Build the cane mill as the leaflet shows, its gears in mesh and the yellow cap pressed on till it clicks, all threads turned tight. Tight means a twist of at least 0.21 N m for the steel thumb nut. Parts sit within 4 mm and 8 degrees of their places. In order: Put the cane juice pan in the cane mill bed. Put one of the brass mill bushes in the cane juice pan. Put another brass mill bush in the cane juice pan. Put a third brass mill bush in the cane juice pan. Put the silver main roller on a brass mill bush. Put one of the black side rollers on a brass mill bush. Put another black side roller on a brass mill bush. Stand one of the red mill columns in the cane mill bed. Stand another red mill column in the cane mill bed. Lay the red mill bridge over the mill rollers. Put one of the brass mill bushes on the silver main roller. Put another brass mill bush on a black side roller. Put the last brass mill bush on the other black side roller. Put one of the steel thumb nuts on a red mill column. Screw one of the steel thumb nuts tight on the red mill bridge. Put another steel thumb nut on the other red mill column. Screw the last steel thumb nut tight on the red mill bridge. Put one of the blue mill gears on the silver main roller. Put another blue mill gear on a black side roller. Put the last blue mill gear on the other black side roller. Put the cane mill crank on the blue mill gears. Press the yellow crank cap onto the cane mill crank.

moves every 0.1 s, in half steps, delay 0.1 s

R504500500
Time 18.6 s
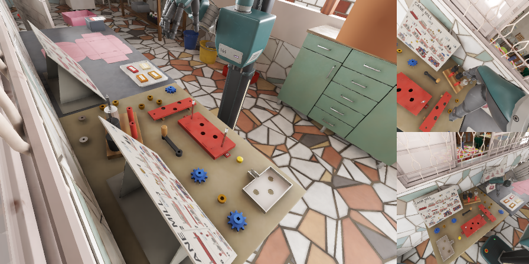C544 R494550421500600500433500426096t515488623i521606624m504606625r487607622l472604602e454515498

R504494500
R503480499e499484502
R503462499e499466502
R504450500e499456502
R504450500e499456502
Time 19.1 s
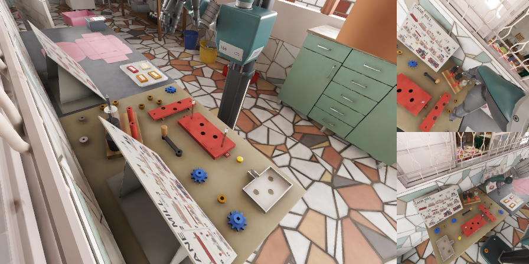C544 R494543421500600500433501426096t515488623i521606624m504606625r487607622l472604602e454509498

R503454499e499458502
R503462499e497462501
R504478500e496472500
hold
hold
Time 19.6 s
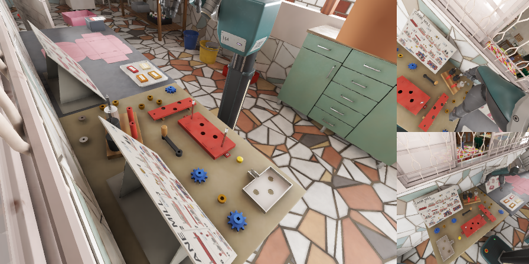C544 R494535421500600500433501426096t515488623i521606624m504606625r487607622l472604602e454500498

hold
hold
hold
B500504500
B500516500
B499531500
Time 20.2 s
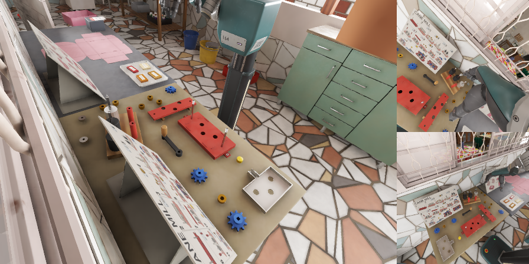C544 R495535420501600500433501426096t515488623i521606624m504606625r487607622l472604602e456500496

B498545500
R512498493 B498554500
B498558500
B499557500
B499550500
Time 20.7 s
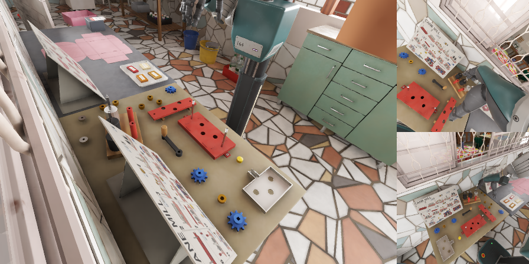C544 R515535403500600501433501426096t515488623i521606624m504606625r487607622l472604602e476500479

B499538499
B499523500
hold
hold
hold
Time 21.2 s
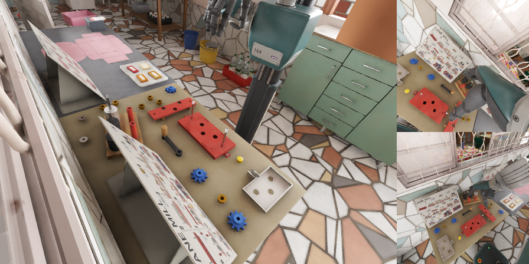C544 R526535394500600501433501426096t515488623i521606624m504606625r487607622l472604602e484500472

hold
hold
hold
hold
hold
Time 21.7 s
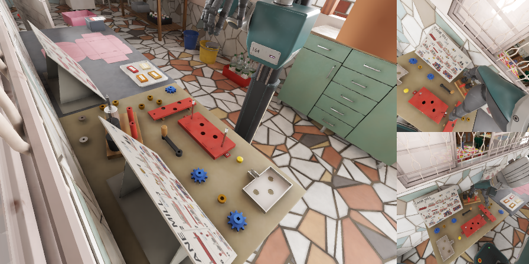C544 R525535394500600500433501426096t515488623i521606624m504606625r487607622l472604602e484500472

hold
hold
hold
Rt500498500i500503499m500501500
Rt500492496i500510495m500506497r500503499l500501499
Rt500484491i500516490m500510493r500509495l499506496
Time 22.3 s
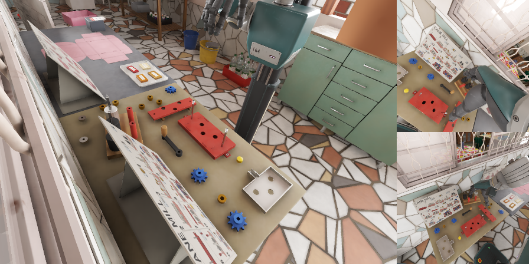C544 R525535395500600500433501426096t515485622i521609623m504608625r487607621l472604602e484500472

Rt501480487i500520486m500518487r500518488l498513490
Rt500484487m500518486r500519486l498516486
Rt501491491i500509491l498515485
Rt500496496m500506495r500507493
Rr500503497l499506493
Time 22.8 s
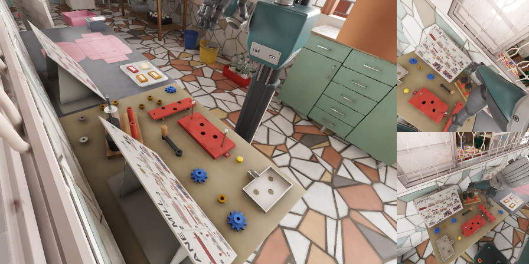C544 R525535395500600500433501426096t516464607i521629608m504629609r487629606l470622587e484500472

Rt499501501i500499501m500500501r500499501l501499501
R510496495500496500500t500506506i500493506m500494506r500492507l502492508
R519492486500490500500t500512509i500489510m500488510r500488510l502490510
R534518470500478500500t500512509i500488510m500487510r500488509l501495505
R550560456500468500500t500509506i500494504m500494504r500495504l500498502
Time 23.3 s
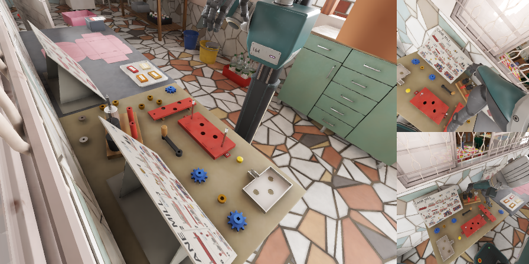C544 R528536392501600500438501421096t515474615i521620616m504619618r487619614l472613596e485501469

R558592447500460500500t500505503i500495503m500495503r500496502
R559598445499458502500t500499500i500495502m500498500e496548443
R561598447499458502500t500491494i500499501m500499501r500499500e499548442
R563596448498460499500t500498498i500499500m500499501r500500501e503554440
R561598447498460499500t500504502e504562438
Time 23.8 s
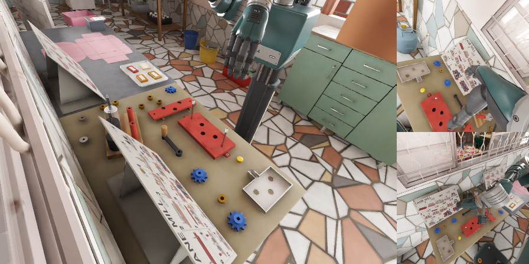C544 R542560378500600501470501404096t515472614i521614619m504616620r487616616l472612597e485513453

R559598445498460499500t500513506i500495502m500498500e508564441
R559598445498458499500t500498499i500501500m501500500e514564442
R559598445498458499500t500498499i500501500m500501500
R559598445499460502500t500501500i500501500m500500501
R559598445499460502500t500514505i500494502m500496501
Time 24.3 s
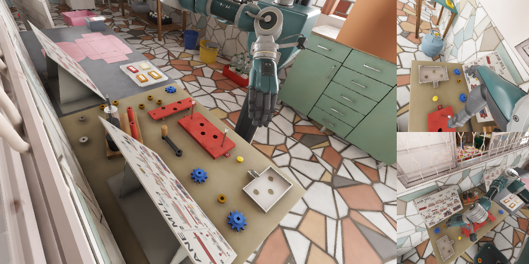C544 R557586363500600501507501400096t515478618i521614620m504615621r487616617l472612597e489529438

R559598445498460499500t500501500i500501500m500499500
R559598445498458499500i500502499m500501499e535570453
R559598445498458499500e545562453
R558596444497460501500
R558596444497462501500e556612462
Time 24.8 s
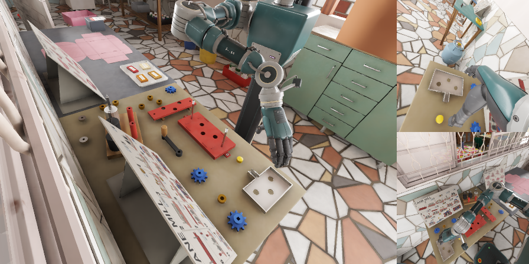C544 R572611349500600501543501410096t515480618i521614619m504615620r487616617l472612597e500546424

R554594447498462499500e562648474
R543590459498470499500e561642490
R526576474498480499500e549600498
R515548488497490501500e528550501
R505520496497496501500e512520500
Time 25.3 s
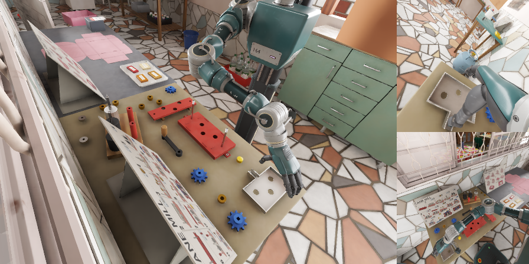C544 R582631340500600501562501422096t515479618i521614619m504615620r487616617l472612597e513574421

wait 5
R501498503
hold
hold
R503520507i500499501m500500501r500497501
R505540508t500504503i500495503m500496503r500493503l500496503
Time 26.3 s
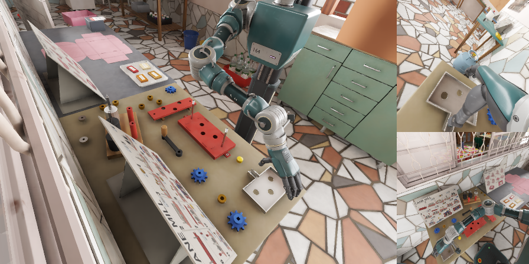C544 R582632340500600500563500422096t515479618i521614619m504615620r487616617l472612597e513575421

R503550507m500495503r500494503
R502540501i500494503m500494503r500496503l500496503
R501526503t500505503i500495503m500495503r500496502l500493504e510526507
Rt500505502i500496502m500495502r500495501l500494504e505514503
Rt500506502i500496502m500495501r500494501
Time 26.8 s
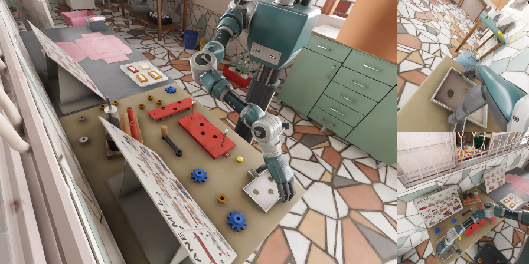C544 R582641341500600500563500422096t515484622i521607624m504608625r488607621l472605602e516581423

Rt500506502i500496501m500495500r500494500
Ri500501499m500495500r500494500l500498501
Rt500497499i500502499m500495500r499500500l500497502
Rt500499500i500497501m500499500r500499500l500496502
Rt500513503i500489503m500497500r500497501l500496502
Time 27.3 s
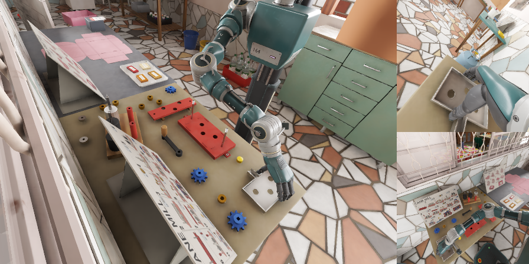C544 R582641341500600500563500422096t515487623i521606624m504602625r487602621l472601604e515581422

Rt500527505i500482504m500493501r501496501
Rt501536504i499480503m500490501r500494501
Rm500490501r500495501
Rt501536504i499478502m500487500l500499501
Rt500536503r501494501
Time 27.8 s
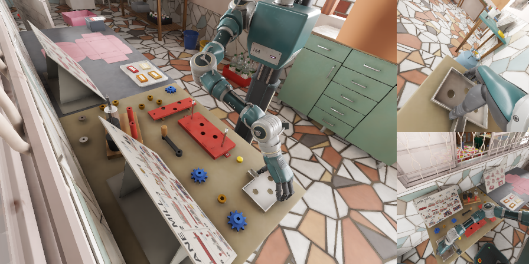C544 R582641341500600500563500422096t516490624i521601625m504601625r487601622l472596607e515581422

hold
R502496501
R502478501
R501452503
R491418511500508500500
R480396523500516500500
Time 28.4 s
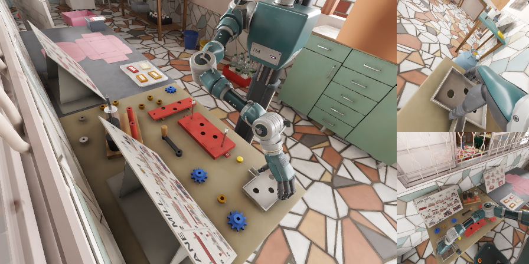C544 R582635341500600500562500422095t516490624i521600625m504600625r487600622l472595607e513577422

R461394542500532500500
R442410560501548498500
R427428572501560498500
R421442578500564500500e430476553
R419450581502568501500e437478552
